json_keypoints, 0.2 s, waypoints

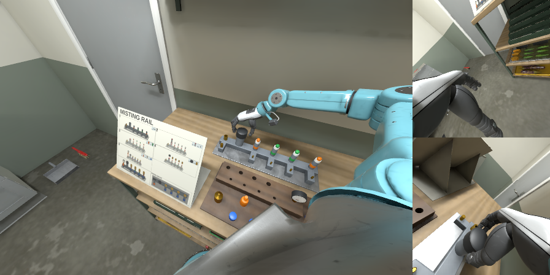R 454 -439 979, 0 -1 -100, 82 57 -1, 61, tips 15 9 125, 24 84 126, 6 85 126. L 150 400 754, 0 0 -100, -100 0 0, 96, tips 15 12 123, 21 -106 124, 4 -106 125. Base. Head -30 46. Camera 115 -40 1439, 61 -35 -71, -50 -87 0
{"right": {"points": [454.7, -438.0, 1099.4, 421.2, -461.7, 979.6, 487.5, -415.7, 979.2], "thumb": [15.2, 8.7, 124.5], "index": [24.2, 84.3, 125.9], "middle": [6.3, 84.5, 125.7]}, "left": {"points": [149.6, 399.6, 873.6, 91.6, 399.6, 753.6, 207.6, 399.6, 753.6], "thumb": [15.2, 12.0, 123.1], "index": [21.2, -105.7, 124.2], "middle": [4.1, -106.2, 125.3]}, "base": [0.0, 0.0, 0.000], "head": [-0.520, 0.794]}

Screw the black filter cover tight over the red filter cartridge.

{"right": {"points": [455.0, -437.1, 1100.4, 431.3, -470.6, 980.6, 478.5, -405.1, 980.2], "thumb": [15.3, 8.7, 124.5], "index": [24.2, 84.5, 125.9], "middle": [6.3, 84.4, 125.7]}, "left": {"points": [149.7, 399.6, 873.6, 91.7, 399.6, 753.6, 207.7, 399.6, 753.6]}}
